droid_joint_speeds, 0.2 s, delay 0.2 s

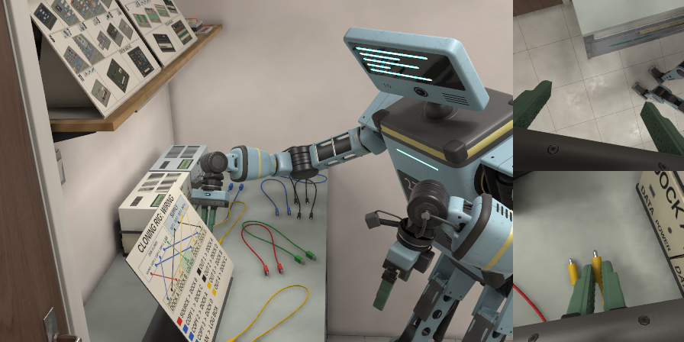R joints 67 46 -24 71 73 -84 -47, 609 -415 45, 31 39 -87, 77 -64 0, 10. L joints 91 67 -45 112 96 -99 -15, 460 338 223, 16 -25 -96, -85 -53 0, 110. Torso joints 440. Base. Camera 1081 1190 900, -35 -86 -37, -92 39 -5

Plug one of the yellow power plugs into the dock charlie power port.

[-0.23, 0.41, 0.21, 0.38, -0.06, -0.07, 0.82, 1.00, 0.00, 0.00, 0.00, 0.00, 0.00, 0.00, 0.00, 0.00, 0.000, 0.000, 0.000, 0.00]
